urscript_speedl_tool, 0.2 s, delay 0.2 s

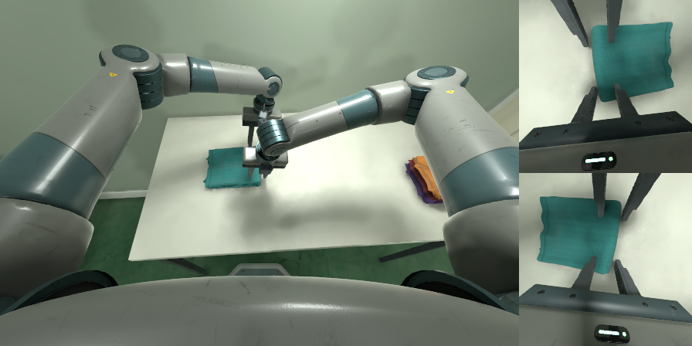R -7 590 370, -16 96 21, 99 15 6, 44. L -13 591 486, -14 97 -18, -99 -15 -6, 41. Base. Head 0 57. Camera 636, 0 84 54, 100 0 0

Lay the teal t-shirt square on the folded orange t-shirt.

speedl(in_tool([-0.009, 0.006, 0.036, 0.00, 0.00, 0.00]), a=5) # right
rq_move(168) # right
speedl(in_tool([-0.007, -0.007, 0.036, 0.00, 0.00, 0.00]), a=5) # left
rq_move(173) # left
set_base([0.000, 0.000, 0.00])
set_head([0.00, 0.00])
